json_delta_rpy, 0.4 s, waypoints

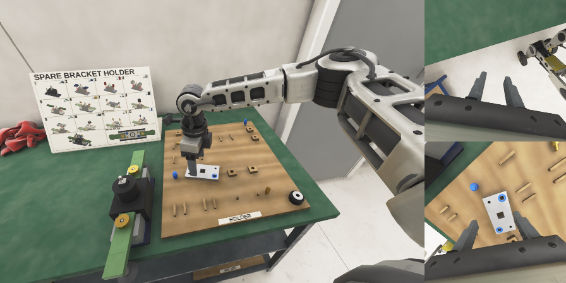R 464 -105 879, 0 1 -100, 85 -53 -1, 72. L 291 435 979, -1 0 -100, -62 -79 1, 36. Base. Head -20 40. Camera 120 -29 1258, 72 -26 -65, -34 -94 0

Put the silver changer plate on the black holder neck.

{"right": {"position": {"x": 2.7, "y": -15.9, "z": -12.0}, "rotation": {"roll": -0.5, "pitch": -0.1, "yaw": 5.8}}, "left": {"position": {"x": 0.5, "y": -0.1, "z": 1.0}}}
